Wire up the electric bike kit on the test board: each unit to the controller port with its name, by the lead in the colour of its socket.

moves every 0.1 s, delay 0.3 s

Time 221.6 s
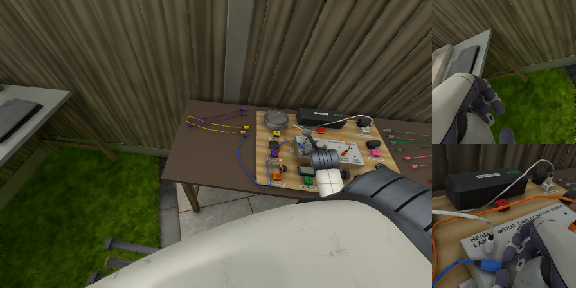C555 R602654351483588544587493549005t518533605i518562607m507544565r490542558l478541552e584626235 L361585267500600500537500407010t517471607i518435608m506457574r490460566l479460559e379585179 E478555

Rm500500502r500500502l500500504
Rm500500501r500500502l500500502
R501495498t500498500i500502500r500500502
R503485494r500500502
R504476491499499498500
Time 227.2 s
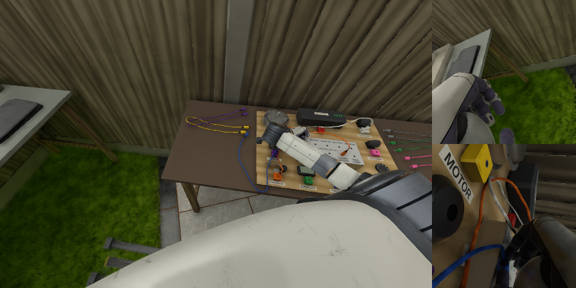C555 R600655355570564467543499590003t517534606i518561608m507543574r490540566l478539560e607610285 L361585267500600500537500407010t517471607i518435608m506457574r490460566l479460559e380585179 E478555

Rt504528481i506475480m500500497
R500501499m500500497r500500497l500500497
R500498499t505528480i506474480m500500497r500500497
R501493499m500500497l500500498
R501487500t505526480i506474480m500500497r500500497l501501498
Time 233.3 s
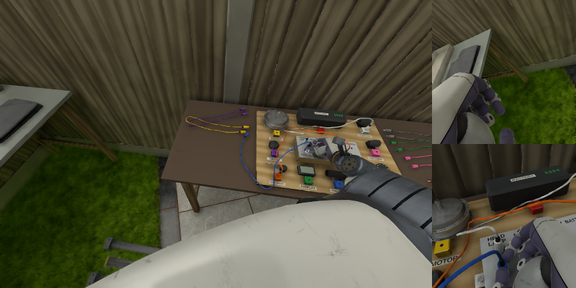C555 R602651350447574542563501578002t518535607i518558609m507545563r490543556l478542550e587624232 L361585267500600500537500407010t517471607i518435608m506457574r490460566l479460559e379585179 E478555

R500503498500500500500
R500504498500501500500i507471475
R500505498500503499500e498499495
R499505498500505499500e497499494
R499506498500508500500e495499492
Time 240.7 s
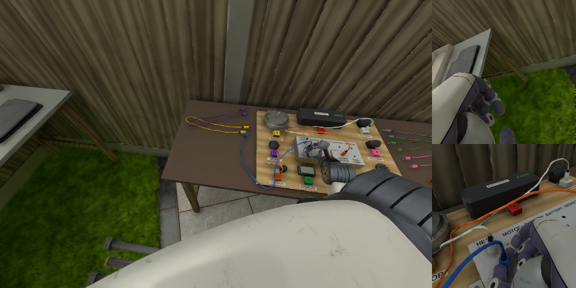C555 R602653351465573559582493557000t523537606i519559608m506545563r490543556l478542551e583623227 L361585267500600500537500407010t517471607i518435608m506457574r490460566l479460559e380585179 E478555

hold
hold
R498505497502500496500t498525480i506473478
R497505497505500492500
R497505497504500492500
R497505498502500496500
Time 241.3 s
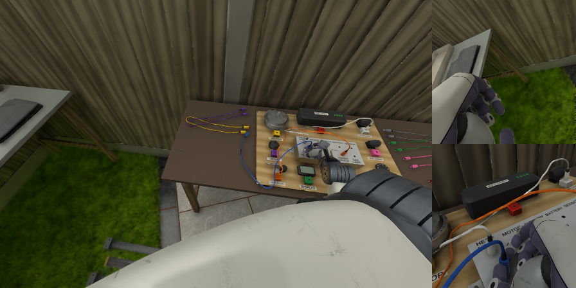C555 R602654351466573559582492557000t523537606i519559608m506545563r490543556l478542551e583623227 L361585267500600500537500407010t517471607i518435608m506457574r490460566l479460559e379585179 E478555

R498505498
R499505498500500500500
hold
hold
R499504498499493500500
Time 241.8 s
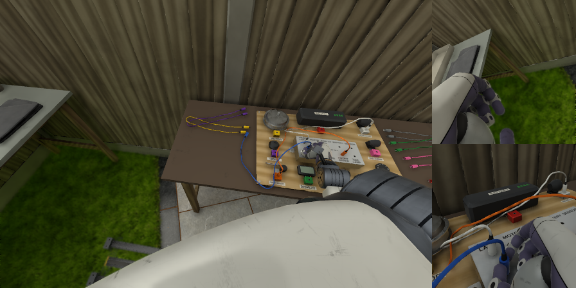C555 R602653350472572563580482557000t523537606i519559608m506545563r490543556l478542551e578625225 L361585267500600500537500407010t517471607i518435608m506457574r490460566l479460559e379585179 E478555

R500504499500485500500
R501504499500480500500t497525480
R501505499500481500500
R500507499500491500500
R499510498500503499500
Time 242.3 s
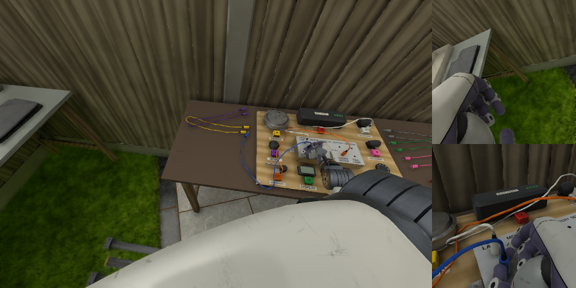C555 R602653350465572560572480566000t523538606i518559608m506545563r490543556l478542551e587620224 L361585267500600500537500407010t517471607i518435608m506457574r490460566l479460559e379585179 E478555

R498511497499512499500
R498513497499514500500
R499513498498515501500
R499514498498514501500t500525480
R499513498498510501500
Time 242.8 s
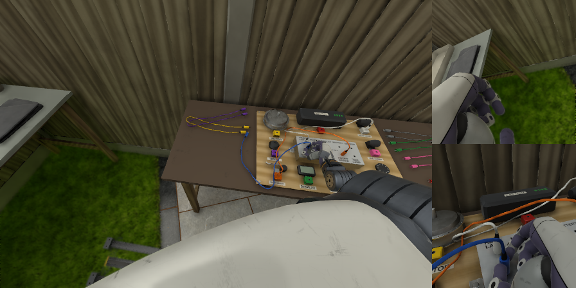C555 R602654351464571560570478568000t523538606i518560608m506545563r490543556l478542551e596616224 L361585267500600500537500407010t517471607i518435608m506457574r490460566l479460559e380585180 E478555

hold
R500509499498501500500
hold
Rt498522482
R499506498t497519485i506474483m500500499
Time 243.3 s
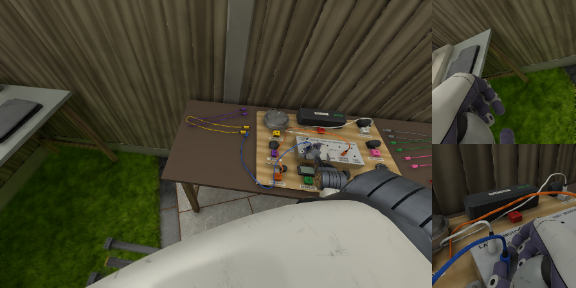C555 R602655350474572565580478556000t525540605i518561607m506545563r490543556l478542551e575626225 L361585267500600500537500407010t517471607i518435608m506457574r490460566l479460559e380585179 E478555

R499504498t496515488i505477486l500500499
R499502499t495511492i504481490
R499500499t494507495i503485493
R499499498t494506496i502487494
Rt495506496i502489495
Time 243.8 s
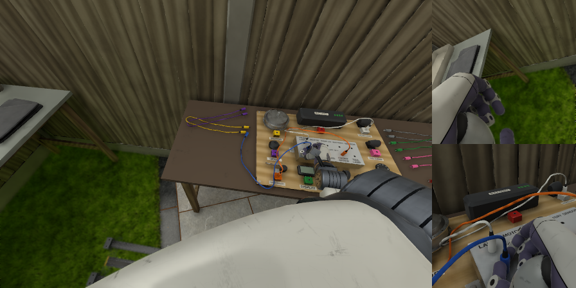C555 R602655350474572564580478557000t525540605i518560607m506545562r490543555l478542550e575626225 L361585267500600500537500407010t517471607i518435608m506457574r490460566l479460559e379585179 E478555

Rt496505496i502490495l501500501
hold
Rt497505497i502491496
Rt497505497i502492496m500500501
R500500499
R499498499t497505497i501492496
hold
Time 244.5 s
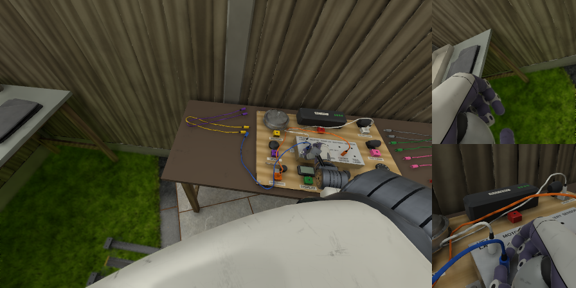C555 R601654350474572564580479557001t521536606i518559608m506545562r490544556l478542551e575626225 L361585267500600500537500407010t517471607i518435608m506457574r490460566l479460559e379585179 E478555

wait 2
Rt500503498i501496498
Rt501500500i500499500
Rt500498500i500502500
Rt500496500i500503499
Rt500497500i500502499
R500500500
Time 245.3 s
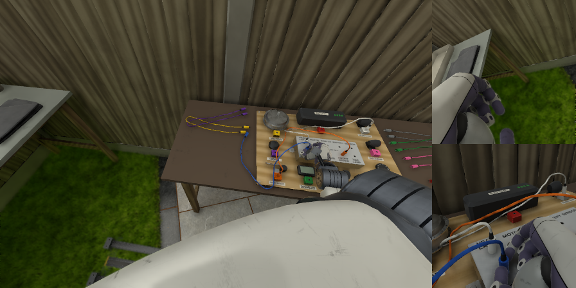C555 R601654350474573564580479557002t520536606i518560609m506545563r490544556l478542551e575626225 L361585267500600500537500407010t517471607i518435608m506457574r490460566l479460559e379585179 E478555

R500500500
hold
R501495495m500499502r500499501l500499501
R504487488t499499500m500499505r501497503e508492487
R506478483500499499500m500499506r500497503l501497503e515485480
R506471481500496497500t498500500m500499505r500498503e523480478
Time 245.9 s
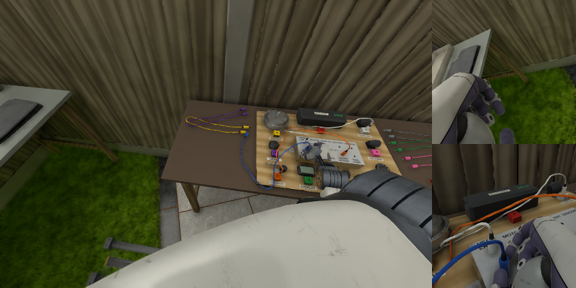C555 R601654350474572564580479557007t520532606i518563608m506545563r490544556l478542551e575626225 L361585267500600500537500407010t517471607i518435608m506457574r490460566l479460559e379585179 E478555

R503469486500492493500m500500505r500500505l501499505e528478481
R497471494499488490500t499500500m500500504r500500505e534477488
R492475503499486487500m500500503r500500504l500500503e536478497
R489480507499485487500m500500502l500500502
R487483510500485486500r500500502l500500502
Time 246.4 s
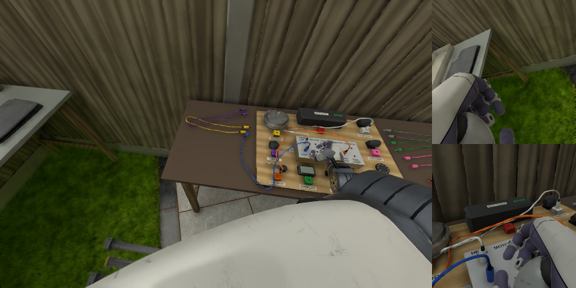C555 R603642343474574562574474562006t518532606i518563608m506543571r490540562l479539556e583618216 L361585267500600500537500407010t517471607i518435608m506457574r490460566l479460559e379585179 E478555

R485486510499485487500
R482488512499485486500
R481490513499485487500
R479491514499485487500
R478492514499485487500
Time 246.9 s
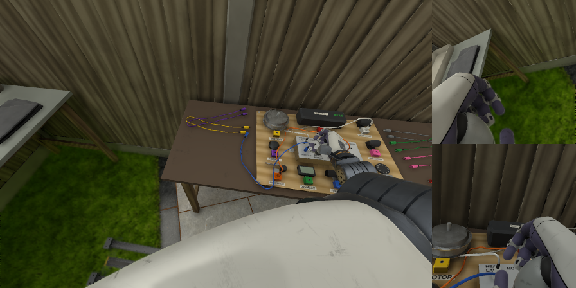C555 R597633346477581554549462578006t518532606i518563608m506543574r490540566l478539559e599609217 L361585267500600500537500407010t517471607i518435608m506457574r490460566l479460559e379585179 E478555

R478493514499485486500
R477494515500485486500
R476495516500484487500
R475496516499485487500
R476498516499485487500
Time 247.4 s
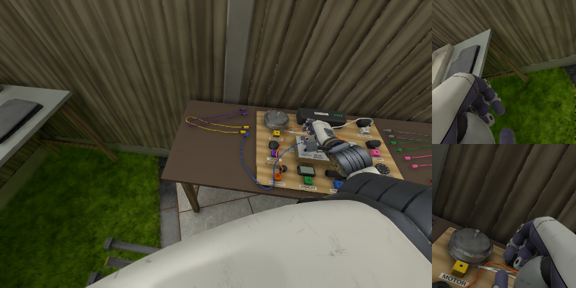C555 R587629353484587547518455588006t518532606i518563608m506543574r490540566l478539559e612603227 L361585267500600500537500407010t517471607i518435608m506457574r490460566l479460559e379585179 E478555

R475498516499485486500
R475499516499485486500
R475500516499485487500e518478544
R475501516499485487500
R474502516499485487500
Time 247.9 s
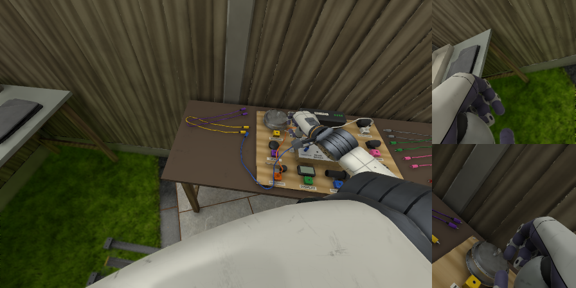C555 R575628360493590543484456588006t518532606i518563608m506543574r490540566l478539559e623596244 L361585267500600500537500407010t517471607i518435608m506457574r490460566l479460559e379585179 E478555

R474503517499485487500
R474505516499485487500
R474506516499485487500
R474508516499485487500
R476510516499485486500
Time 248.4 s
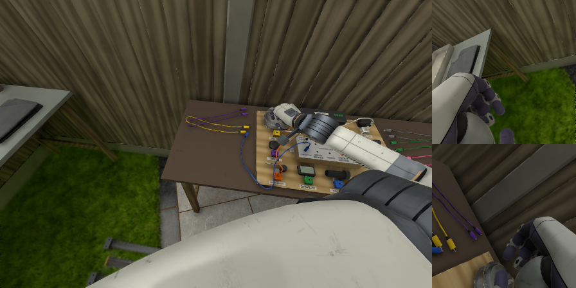C555 R563629368503591541453465581006t518532606i518563608m506543574r490540566l478539559e630585267 L361584267500600500537500407010t517471607i518435608m506457574r490460566l479460559e379585179 E478555

R477514515499485486500
R478519514499485487500
R477526513499485487500
R479532512499486488500
R482537509499487489500
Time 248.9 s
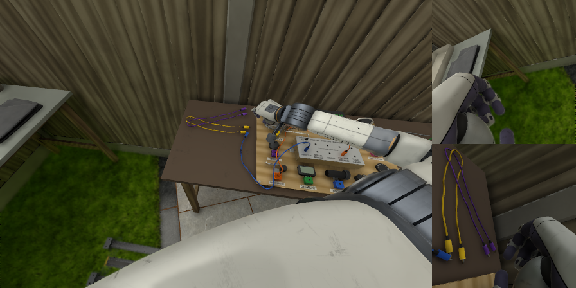C555 R552634376515590541427481566006t518532606i518563608m506543574r490540566l478539559e627578288 L361585267500600500537500407010t517471607i518435608m506457574r490460566l479460559e379585179 E478555

R486536507500489491500
R490531505500491493500
R494521504500495495500
R497511502500497498500
hold
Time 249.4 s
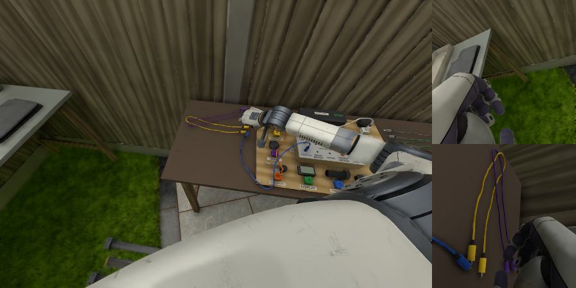C555 R543650381522587544413497549006t518532606i518563608m506543574r490540566l478539559e616590297 L361585267500600500537500407010t517471607i518435608m506457574r490460566l479460559e379585179 E478555

hold
hold
R500503500504500498500t499498501i499502500
R500508500507499496500
R500514499511498495500t500498500i500501500
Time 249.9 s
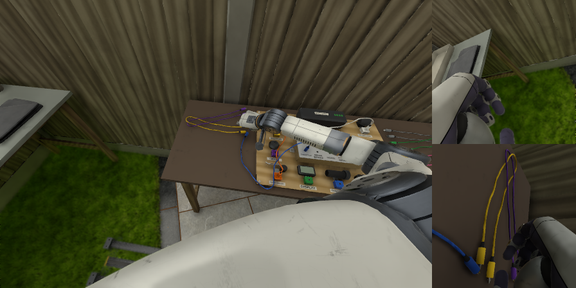C555 R542654382523586545411500545006t518532606i518563608m506543574r490540566l478539559e613593299 L361585267500600500537500407010t517471607i518435608m506457574r490460566l479460559e379585179 E478555

R501516500514497494500
R500518499515497493500
R500517499514498493500
R500517499512498495500
R501518499509498496500
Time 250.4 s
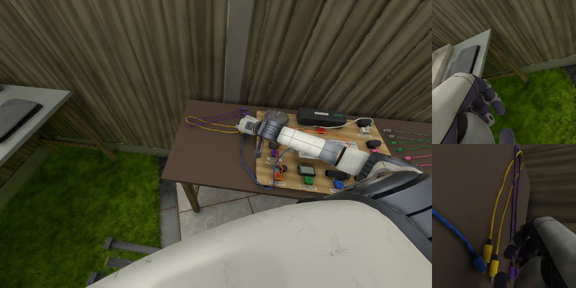C555 R542659383527576559409500542009t518530606i518565608m506543574r490540566l478539559e612599294 L361585267500600500537500407010t517471607i518435608m506457574r490460566l479460559e379585179 E478555

R500517500
R500515500
R500509500
hold
hold
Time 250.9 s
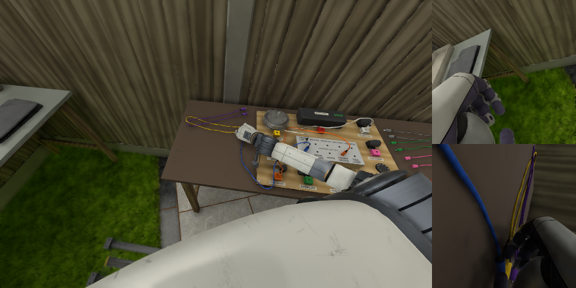C555 R542667383530564570408500540010t518529606i518565608m506543574r490540566l478539559e607609286 L361584267500600500537500407010t517471607i518435608m506457574r490460566l479460559e379585179 E478555

hold
R500505499
R500506499
Rt501499501
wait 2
Rt501504501i501495500
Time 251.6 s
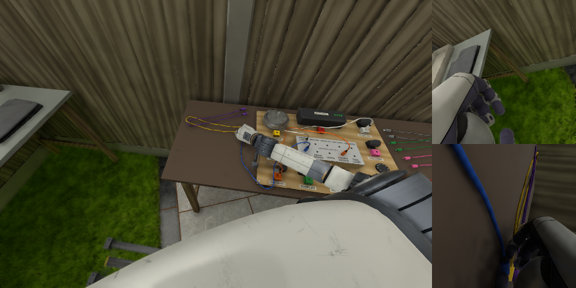C555 R542668383530564571408500540009t517530606i518564608m506543574r490540566l478539559e606611286 L361585267500600500537500407010t517471607i518435608m506457574r490460566l479460559e379585180 E478555

hold
Rt501504500
Rt501503500i501495500
R502506499i501495500
Rt501498500i501494500
hold
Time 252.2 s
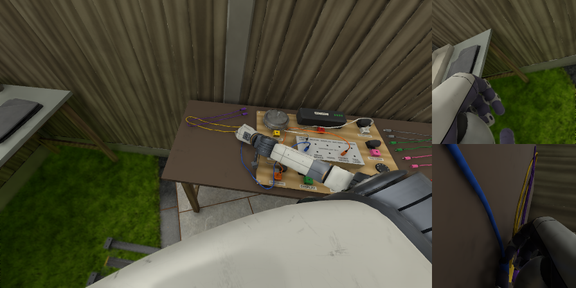C555 R542668384530564571408499540005t517532606i518562608m506543574r490540566l478539559e606611286 L361585267500600500537500407010t517471607i518435608m506457574r490460566l479460559e379585180 E478555

Rt500497500i501494499
Ri501494499
Ri501494499
hold
Ri501494500
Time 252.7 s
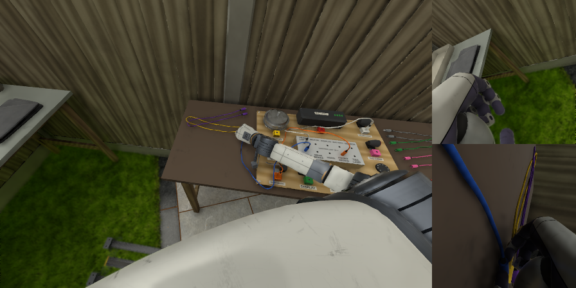C555 R542668384530564571408499540005t518532606i518559609m506543574r490540566l478539559e606611286 L361585267500600500537500407010t517471607i518435608m506457574r490460566l479460559e380585180 E478555

Rt501506498i501494497
Rt502518491i503484489m500500497r500500498l501500498
Rt504527483i506477480r500500497
Rt504528481i506474478m500500497r500500497l501501497
R503505499t504529480i506473477m500500497r500500497
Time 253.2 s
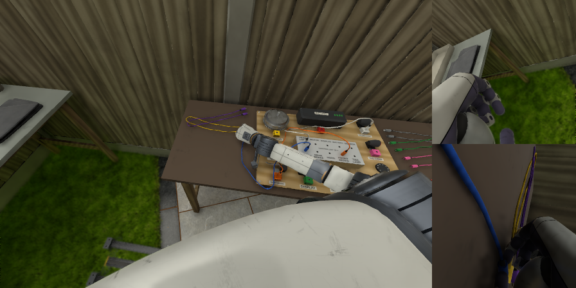C555 R542668384530564571408499540003t517531606i519556608m506543574r490540566l478539559e606611286 L361585267500600500537500407010t517471607i518435608m506457574r490460566l479460559e379585180 E478555

R503502499m500500497r500500497l500500498
R502497499t504528479i507472476m500500497r500500497l500500498
R502491500m500500497r500500497l500500498
R500484500t504526480i506473477m500500497r500501497l500501498
R500480500t503523484i505476481m500500497l500501498
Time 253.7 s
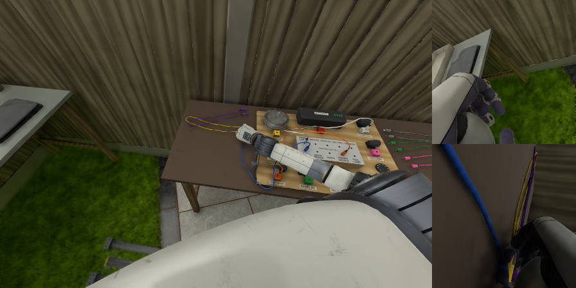C555 R542668383530564570408499540001t517534607i519557609m507544569r490540561l479540555e606610286 L361585267500600500537500407010t517471607i518435608m506457574r490460566l479460559e379585180 E478555

R499484499t503519487i505479485m500500497r500501497l500501498
R500491500t502515490i504483488m500500497l500501498
Rt501513492i503484490m500501498l500501498
Rr499501499
hold
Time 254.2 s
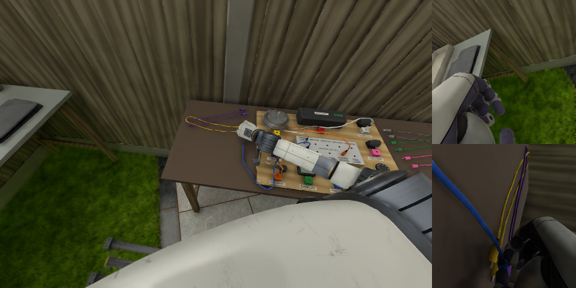C555 R542661383530564570408500540001t518534607i519557609m507544564r490541557l478541552e609606287 L361584267500600500537500407010t517471607i518435608m506457574r490460566l479460559e379585179 E478555

R500498500500501500500
R502488498499503504500
R505476496498506508500
R508464495497509512500
R510457494496512514500
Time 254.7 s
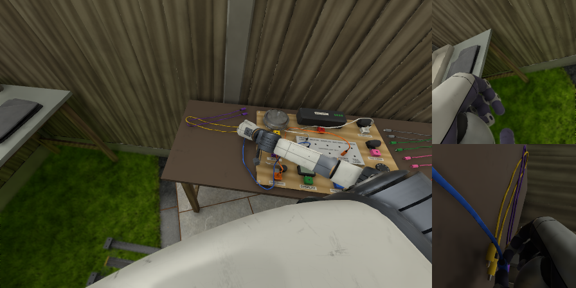C555 R543660383531564570408500540002t518534607i519556609m507545562r490542555l478542550e609606287 L361584267500600500537500407010t517471607i518435608m506457574r490460566l479460559e379585179 E478555

R512456492496513515500
R514459490496513516500
R518465487496512516500t502517489i504482487r500501500l500500501
R522471484496512516500t501514492i503485490
R526477481496513515500t501515491i503483489
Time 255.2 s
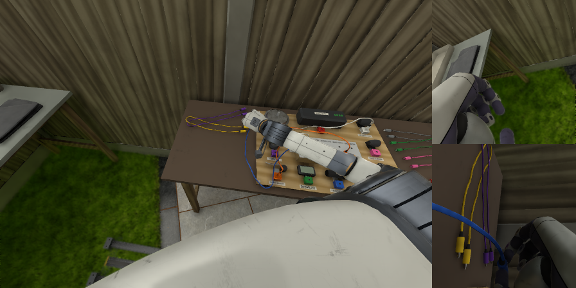C555 R546644380527574562417485554002t518533607i519556609m507545562r490542555l478542550e616600285 L361584267500600500537500407010t517471607i518435608m506457574r490460566l479460559e379585179 E478555

R530483479496513515500t502518488i505481486
R533489477496513515500t502521486i504479484
R536493475496513516500t503524483i506476481
R538495474496513516500t503526480i506474478
R540495473496513516500t504529478i507473475
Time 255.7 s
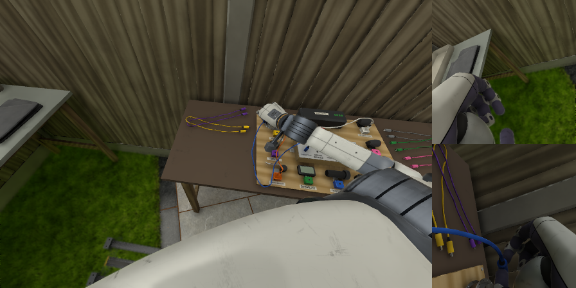C555 R557630371518584552437469572002t518534607i519556609m507545562r490543556l478542551e625591273 L361584267500600500537500407010t517471607i518435608m506457574r490460566l479460559e379585179 E478555

R540496473496513515500
R539497473496513515500t504528478
R538498473496513515500i507472475e494492449
R538499472496512516500t503525481i506474478m500501500l501500499e488495450
R538500471496512516500t502521485i505477483m500501499r500501498l500501498e484497451
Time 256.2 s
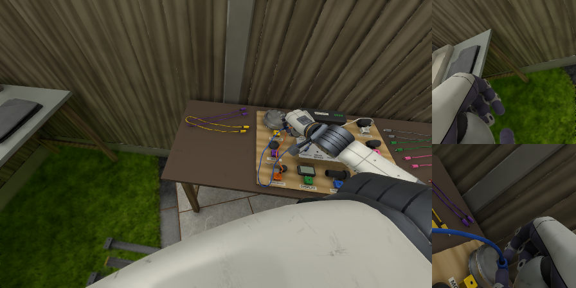C555 R575628358504590543464461585002t518534607i519557609m507545562r490543556l478542551e628589248 L361584267500600500537500407010t517471607i518435608m506457574r490460566l479460559e379585179 E478555

R538502470496513516500t501517488i504481486m500501498e483496454
R538503470496513515500t501513491i503484489m500500499r500501499e482496458
R538505469496513515500m500500501r500500501l501499501e480497461
R537505469496513516500e477500465
R537506468496513516500e473507468
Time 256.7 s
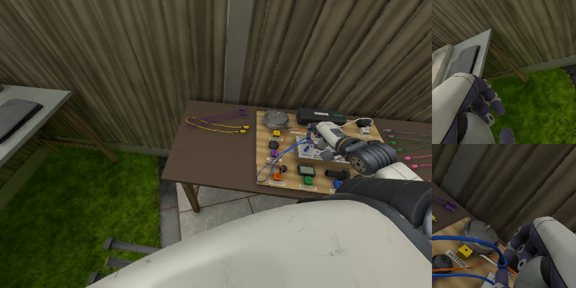C555 R593627343488592538494461592002t518534607i519557609m507546561r490544554l477543549e622586224 L361585267500600500537500407010t517471607i518435608m506457574r490460566l479460559e379585179 E478555

R537506468496512516500e468517473
R536508468496512516500e463527479
R535509469496513517500e463530486
R532512470496513516500e472522491
R530517473496512516500
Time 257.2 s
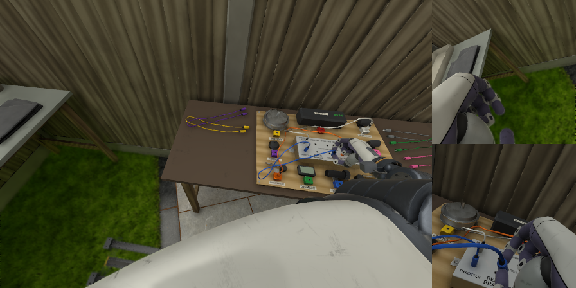C555 R611630328472589537524470592002t518534607i519556609m507546562r490543555l478542550e610587207 L361585267500600500537500407010t517471607i518435608m506457574r490460566l479460559e379585179 E478555

R528523476496512516500
R524530481496512516500
R518534485496511514500
R513532490496509511500
R508525493497507508500
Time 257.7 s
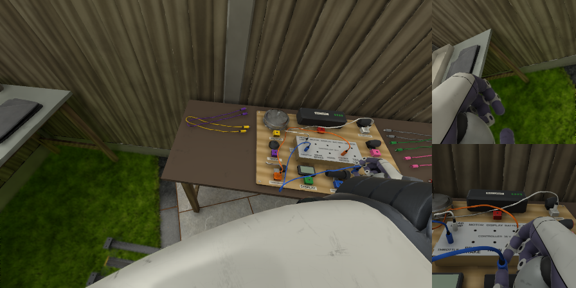C555 R626636313456581539550486586002t518534607i519556609m507546562r490543555l478542550e597597202 L361584267500600500537500407010t517471607i518435608m506457574r490460566l479460559e379585179 E478555

R504514496498504505500t501515490i503483488m500499501
Rt501514492i503484490
hold
R500499500500500499500
hold
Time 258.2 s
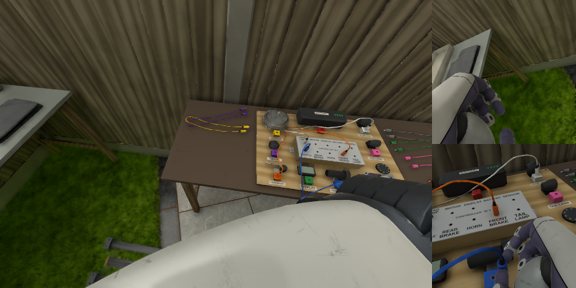C555 R632649308447574542562500578002t518534607i519556609m507545562r490543555l478542550e595601204 L361584267500600500537500407010t517471607i518435608m506457574r490460566l479460559e379585179 E478555

hold
R495506507501500499500
R490511512503500499500
R489515514503500498500
R492514510
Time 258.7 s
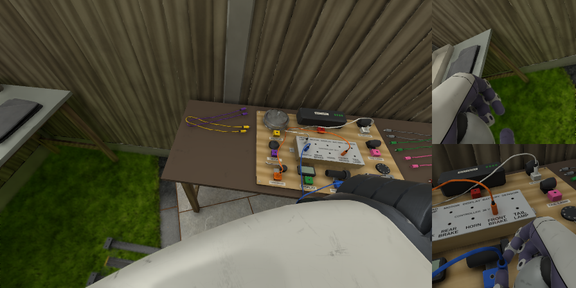C555 R632649308448574542563500578002t517533607i518556609m507545563r490543555l478542550e595600203 L361584267500600500537500407010t517471607i518435608m506457574r490460566l479460559e379585179 E478555

R495512506501500499500
R498510502
R500508500
R500506500
Rt501517489i504482487
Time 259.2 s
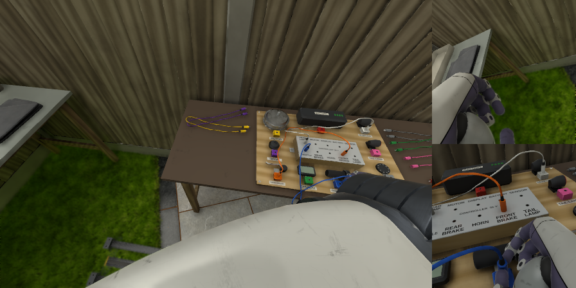C555 R628655313449574545563496578002t517533607i518556609m507545563r490543555l478542550e593606207 L361584267500600500537500407010t517471607i518435608m506457574r490460566l479460559e379585179 E478555

R500504500t502520487i505480485
Rt502523485i505478482
Rt503525482i506476479
Rt503528479i507474476
Rt503529478i507473475
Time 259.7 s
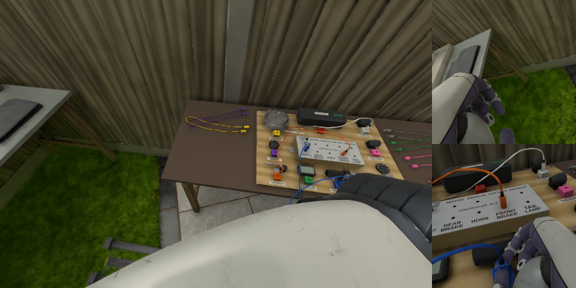C555 R628657314449573545563496578002t518533607i518556609m507545563r490543555l478542550e592607208 L361585267500600500537500407010t517471607i518435608m506457574r490460566l479460559e379585179 E478555

hold
Rt503528478
hold
hold
hold
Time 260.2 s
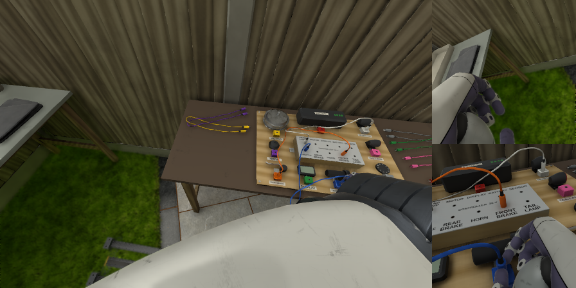C555 R628657313449574545563496578002t518534607i518556609m507545563r490543555l478542550e592607208 L361585267500600500537500407010t517471607i518435608m506457574r490460566l479460559e379585179 E478555

R500503501501501500500
R500504501501503499500
R499504500501506499500
R499505500500508500500
R499506501500510500500
R499507500500512500500
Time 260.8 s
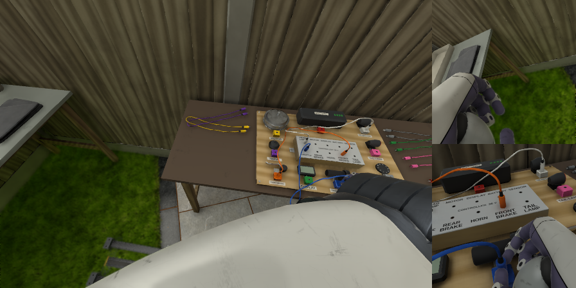C555 R628658313450573546564495577001t519534607i518557609m507545563r490543555l478542550e591607207 L361585267500600500537500407010t517471607i518435608m506457574r490460566l479460559e379585180 E478555

R499507500500513500500
R499506500500513501500
R500506501499510501500
hold
R500505501500502500500
